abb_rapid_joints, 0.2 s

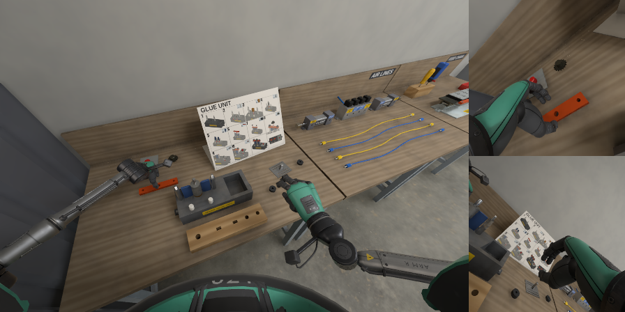R joints 20 74 -79 131 -66 -54 109, 365 -168 184, 70 11 -71, 65 31 69, 19, tips 15 30 124, 24 64 125, 6 64 125, -10 40 66, -22 39 59. L joints 23 46 -43 86 18 -55 60, 512 321 47, 0 0 -100, -94 -35 0, 46, tips 15 -16 125, 24 -77 126, 6 -77 126, -10 -40 66, -21 -39 60. Torso joints 419. Base. Head -2 47. Camera 82 -2 657, 68 -2 -74, -3 -100 0
T_ROB_R: MoveAbsJ [19.7,73.8,-79.3,131.0,-65.7,-54.2,108.8], vmax, fine, tool0;
T_ROB_R: g_MoveTo 19.4;
T_ROB_R: Set_thumb [15.0,29.6,124.2];
T_ROB_R: Set_index [23.9,63.8,124.9];
T_ROB_R: Set_middle [6.5,64.1,125.3];
T_ROB_R: Set_ring [-9.8,40.1,66.2];
T_ROB_R: Set_little [-21.5,39.4,59.2];
T_ROB_L: MoveAbsJ [23.0,46.0,-43.2,86.4,17.7,-55.0,59.7], vmax, fine, tool0;
T_ROB_L: g_MoveTo 45.9;
T_ROB_L: Set_thumb [15.0,-16.2,124.5];
T_ROB_L: Set_index [23.5,-76.9,125.8];
T_ROB_L: Set_middle [5.9,-77.3,125.8];
T_ROB_L: Set_ring [-10.0,-39.9,66.0];
T_ROB_L: Set_little [-21.5,-39.2,59.9];
Set_torso [418.6];
Set_base [0.0,0.0,0.0];
Set_head [-1.8,47.1];

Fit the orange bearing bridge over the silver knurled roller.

T_ROB_R: g_MoveTo 19.8;
T_ROB_R: Set_ring [-9.9,40.0,65.9];
T_ROB_R: Set_little [-21.5,38.9,59.2];
T_ROB_L: MoveAbsJ [22.6,45.0,-43.5,84.8,16.7,-53.8,60.0], vmax, fine, tool0;
T_ROB_L: g_MoveTo 46.0;
T_ROB_L: Set_thumb [15.1,-16.4,124.5];
T_ROB_L: Set_ring [-10.0,-39.9,66.2];
T_ROB_L: Set_little [-20.9,-39.0,59.3];
Set_base [0.0,0.2,0.0];
